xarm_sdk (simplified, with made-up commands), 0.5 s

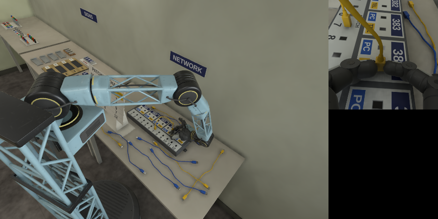R 569 -327 59, 29 83 -48, 95 -31 3, 7, tips 0 -20 157, 30 98 175, 0 10 161, -30 95 176. Base. Camera -250 -558 1050, 68 26 -69, 41 -91 6
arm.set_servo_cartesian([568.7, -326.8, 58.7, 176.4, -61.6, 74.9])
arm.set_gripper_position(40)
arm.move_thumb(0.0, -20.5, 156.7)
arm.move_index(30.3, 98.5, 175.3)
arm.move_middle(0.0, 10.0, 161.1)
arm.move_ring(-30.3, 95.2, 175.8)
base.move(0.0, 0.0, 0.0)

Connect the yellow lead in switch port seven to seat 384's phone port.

arm.set_servo_cartesian([570.3, -323.1, 58.4, 175.8, -61.7, 75.5])
arm.set_gripper_position(0)
arm.move_thumb(0.0, -12.5, 153.0)
arm.move_index(30.3, 98.4, 175.4)
arm.move_middle(0.0, -5.1, 152.1)
arm.move_ring(-30.3, 94.9, 175.9)
